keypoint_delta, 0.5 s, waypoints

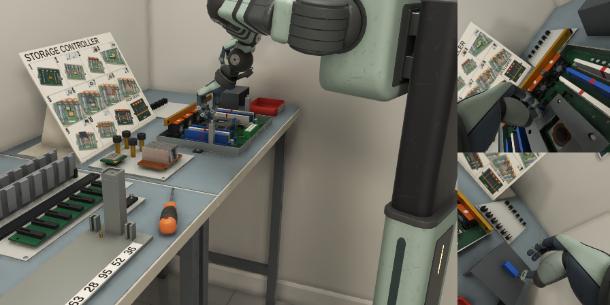R 18 344 1709, 0 100 1, -94 -1 35, 28, tips 13 19 104, 20 60 106, 5 59 105, -8 34 55. L -47 436 1454, 0 100 -1, 93 0 -36, 0, tips 12 -35 104, 17 -44 105, 1 -44 104, -11 -40 102. Base. Camera 481, 1 36 93, 100 -2 0

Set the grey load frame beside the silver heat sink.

R500500500504500498495500501t500500500i500500500m501501501r500500500 L482437471502501502502501501t507466477i499522488m504512494r500500500 B500500501
